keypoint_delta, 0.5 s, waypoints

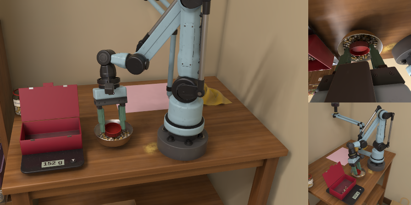R -103 578 891, 10 94 -31, 95 0 32, 53. Camera 1450, 2 48 88, 100 -5 0

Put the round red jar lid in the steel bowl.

R500511502510500500491499494
